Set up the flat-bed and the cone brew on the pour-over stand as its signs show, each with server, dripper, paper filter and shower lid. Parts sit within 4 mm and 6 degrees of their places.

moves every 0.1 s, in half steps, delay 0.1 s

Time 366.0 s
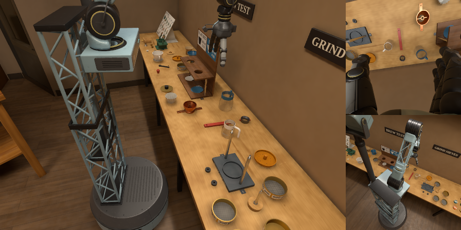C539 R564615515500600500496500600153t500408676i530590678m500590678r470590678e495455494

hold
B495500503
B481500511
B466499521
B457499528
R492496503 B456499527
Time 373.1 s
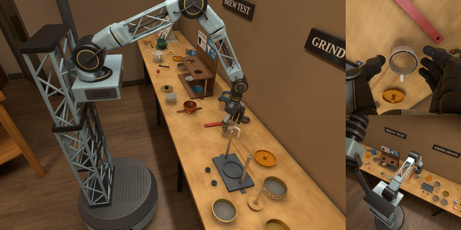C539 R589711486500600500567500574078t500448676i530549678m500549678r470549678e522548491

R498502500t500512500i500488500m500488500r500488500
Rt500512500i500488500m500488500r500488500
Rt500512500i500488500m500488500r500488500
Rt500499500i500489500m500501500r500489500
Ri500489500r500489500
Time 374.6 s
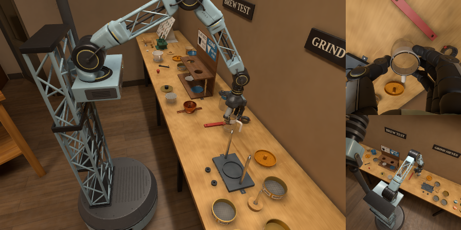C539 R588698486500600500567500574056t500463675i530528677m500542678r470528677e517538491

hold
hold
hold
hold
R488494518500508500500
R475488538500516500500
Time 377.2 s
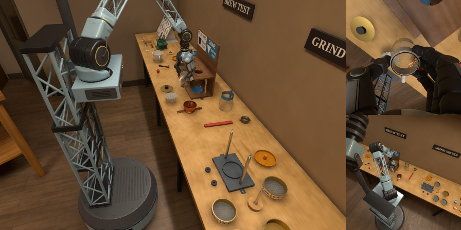C539 R521682590501600498584498446056t500463675i530528677m500542678r470528677e449524570

R450518613502536500500
R454520613500536498500
R456524613500534498500e440562552
R458524614502534500500e446566547
R460524612502534500500
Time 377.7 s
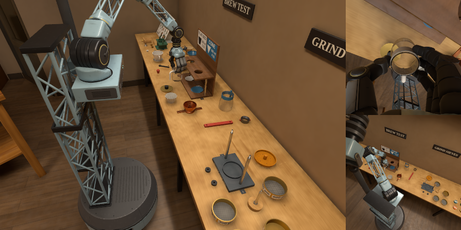C539 R507688624501600497558497419056t500463675i530528677m500542678r470528677e429543589

R462526612502534498500
R462528612502534498500
R465526605504532499500
R474520580504524499500
R485512552502516500500
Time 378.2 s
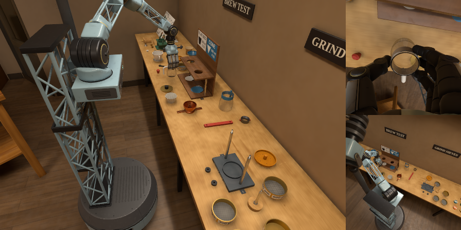C539 R497696654501600497530497405056t500463675i530528677m500542678r470528677e421561597

R493504525502508500500
R499500506
hold
hold
hold
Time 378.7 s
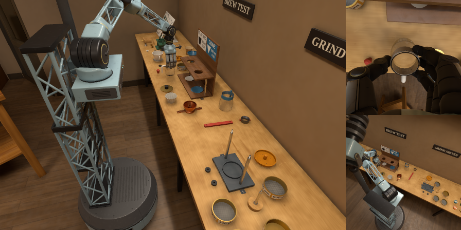C539 R495697659501600498525497403056t500463675i530528677m500542678r470528677e421564598

hold
Rt500518496i500493498
R502496498
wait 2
R500498500
hold
R500506500e497512504
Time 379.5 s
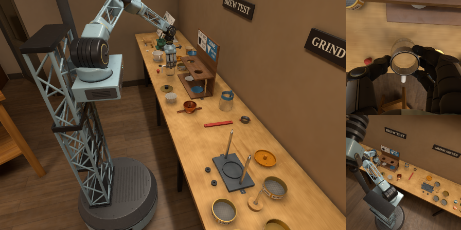C539 R496697659501600498525498403056t500463676i530527677m500542678r470528677e421563598

R500516498
R498532498
R500550498
R500554500
R500544500
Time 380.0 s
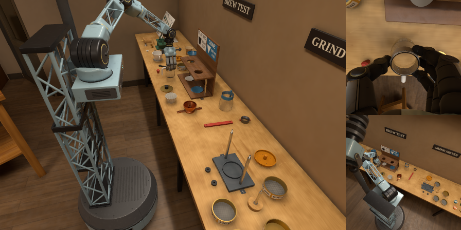C539 R496706659501600498525497403056t500462676i530527677m500542678r470528677e422571600

R500528500502500500500
R500516498
R500508498t500509498i500497499m500490498r500497499
R500504498t500499500i500499500m500499500r500499500
Ri500501500m500501500r500501500
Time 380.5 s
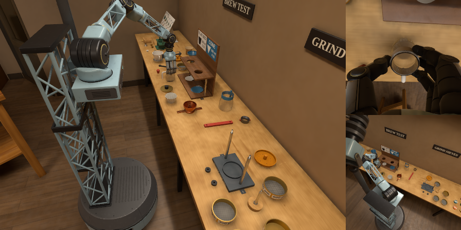C539 R495712659501600498525498403057t500462676i530527677m500542678r470528677e424574600

hold
Rt500500499i500501500m500501500r500502500
Rt500499500i500502500m500501500
Rt500495500i500506500m500505500r500506500
Rt500491500i500515500m500508499r500514500
Rt500489500i500517501m500510500r500517501
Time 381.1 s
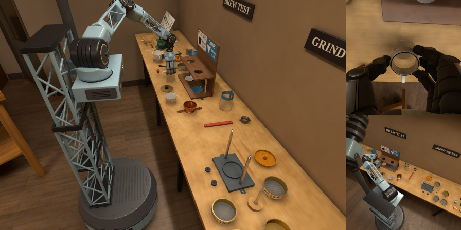C539 R495712659501600498525498403065t500458676i530532677m500546678r470533677e424574600

Rt500488500i500516501m500510500r500516501
Ri500511500m500508500r500511500
Rt500495500m500504500r500506500
Ri500503500m500501500r500503500
R500490500m500498500
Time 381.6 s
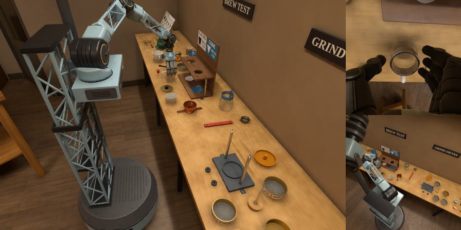C539 R495712659501600498525498403089t500446676i530552678m500558678r470551678e424574600

R500476500m500497500
R500454498m500497500
R498440496504500498500m500497500e479452491
R491444495517500488500m500497500
R482460488529498476500
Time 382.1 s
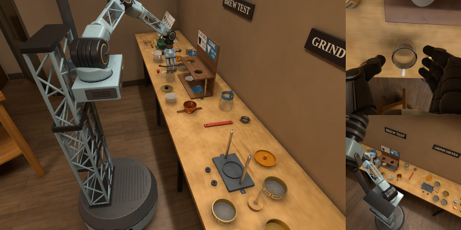C539 R495702659503600501525501403086t500445676i530552678m500555678r470552678e419562598

R480472484535498471500e452410472
R482482484533500472500t500498500i500502500m500501500r500502500e466426472
R484492484525502473500t500495500i500505500m500505500r500506500e489442475
R484498488517502478500t500492500i500509500m500508500r500509500e527448474
R484500486512502480500t500492500m500507500e565448469
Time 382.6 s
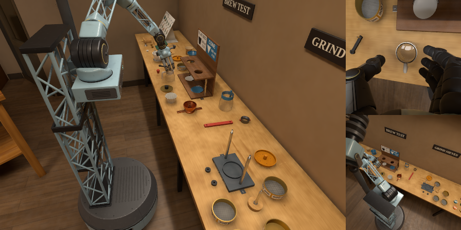C539 R491696656527592528528521406090t500443676i530555678m500556678r470556678e415542590

R486502486506504483500t500495500e588456466
R485500490504504483500e577472474
R485500494502504484500e543488486
R484498498504502485500e516498496
R479504495503506477500e485512510
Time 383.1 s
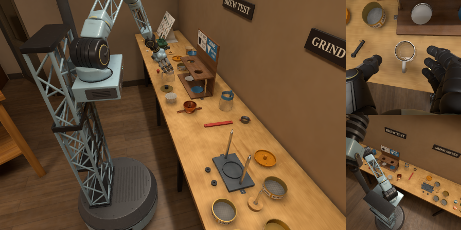C539 R487696655542585532529521407101t500437676i530561678m500561678r470561678e430536585

R469510494499508464500e439534528
R461516495494510452500e399560543
R459520497493510444500
R465520496495510444500
R473518497496508454500
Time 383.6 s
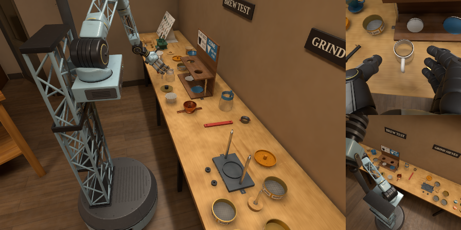C539 R479699653573563526528507404101t500437676i530561678m500561678r470561678e407552595

R482512500496504468500
R492506499498502484500
hold
hold
hold
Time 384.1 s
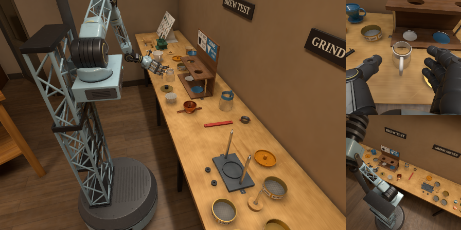C539 R476701653585549522525500403101t500437676i530561678m500561678r470561678e400561598

hold
R502500500
R508512503
R519526508
R532546512e512550515
R543560517
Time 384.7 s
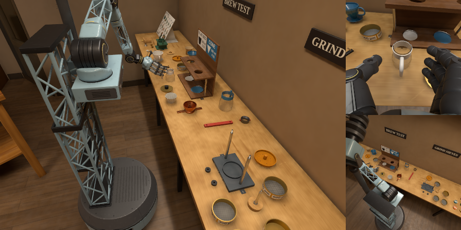C539 R479705654585549522525500403101t500437676i530561678m500561678r470561678e402567599

R546564516
R546558514
R542548513
R536536510t500504500i500499500m500499500r500498500
R527524507t500508500i500495500m500495500r500495500
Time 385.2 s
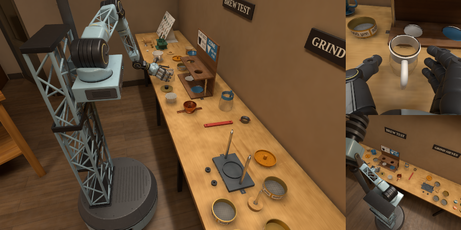C539 R491721658585549521525500403101t500437676i530561678m500561678r470561678e410582603

R517514504t500511500i500492500m500492500r500491500
R508508501t500510500i500489500m500489500r500489500
R502502500i500489500m500489500r500489500
Rt500504500i500488500m500489500r500489500
Rt500506500i500489500m500494500r500489500
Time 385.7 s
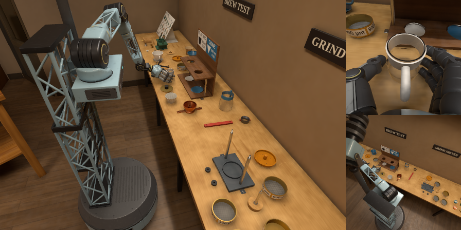C539 R494724659585549522525500403077t500449676i530549678m500549678r470548678e412585603

Rt500499500i500488500m500502500r500501500
Ri500488500r500502500
Rt500504500i500500499m500497500r500497500
Rt500512499i500499499m500492499r500492499
Rt500520497i500496498m500488498r500489498
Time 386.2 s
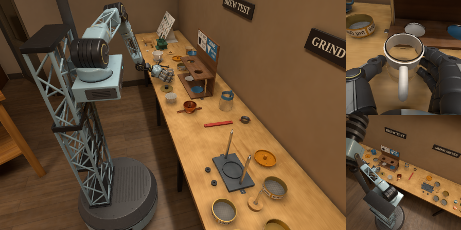C539 R494724659585549522525500403076t500448676i530537678m500547678r470545678e412585603

R500498500t500521496i500493498m500489498r500488498
R500488500t500521497i500492499m500487499r500487499e492490499
R500476498
R500462498r500486498
R500452498
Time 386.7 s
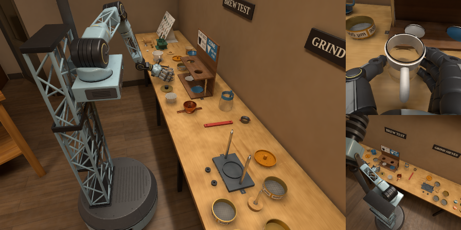C539 R494720659585549522525500403072t500451675i530537678m500546678r470545678e411580602

R500456500
R500470500
R500486500
hold
hold
